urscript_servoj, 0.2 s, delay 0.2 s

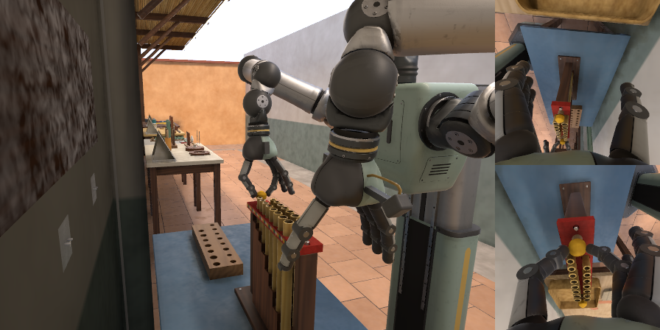R joints 120 30 -103 121 -70 23 3, 432 -66 328, -1 14 -99, -100 0 1, 23, tips 0 -21 145, 23 78 145, 0 20 146, -23 78 145. L joints 140 60 -130 107 -82 31 -48, 476 353 356, -1 -17 -99, 100 -1 -1, 126, tips 0 76 145, 23 -74 147, 0 -74 147, -23 -74 147. Torso joints 724. Base. Camera 728 721 567, -30 -93 -20, -95 31 0
servoj([2.0915, 0.5308, -1.8047, 2.1077, -1.2202, 0.4021, 0.0509]) # right
rq_move(208) # right
set_thumb([0.000, -0.021, 0.145]) # right
set_index([0.023, 0.078, 0.145]) # right
set_middle([0.000, 0.020, 0.146]) # right
set_ring([-0.023, 0.078, 0.145]) # right
servoj([2.4403, 1.0472, -2.2744, 1.8698, -1.4250, 0.5356, -0.8442]) # left
rq_move(0) # left
set_thumb([0.000, 0.076, 0.145]) # left
set_index([0.023, -0.074, 0.147]) # left
set_middle([0.000, -0.074, 0.147]) # left
set_ring([-0.023, -0.074, 0.147]) # left
set_torso([0.724])
set_base([0.000, 0.000, 0.0000])

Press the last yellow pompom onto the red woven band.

servoj([2.1816, 0.5416, -1.7985, 2.1011, -1.2290, 0.4974, 0.0486]) # right
rq_move(192) # right
set_thumb([0.000, -0.027, 0.145]) # right
set_index([0.023, 0.085, 0.141]) # right
set_middle([0.000, 0.025, 0.146]) # right
set_ring([-0.023, 0.085, 0.141]) # right
servoj([2.4406, 1.0495, -2.2745, 1.8728, -1.4244, 0.5338, -0.8429]) # left
set_torso([0.725])
set_base([0.000, 0.000, 0.0003])
